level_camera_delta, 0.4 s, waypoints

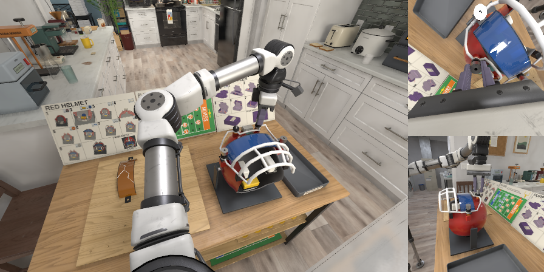R 204 383 501, 0 100 0, -21 0 -98, 22. Base. Head -25 43. Camera 704, 0 68 73, 100 0 0

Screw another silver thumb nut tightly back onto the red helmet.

R501501500500566500478 B500500500 E499500
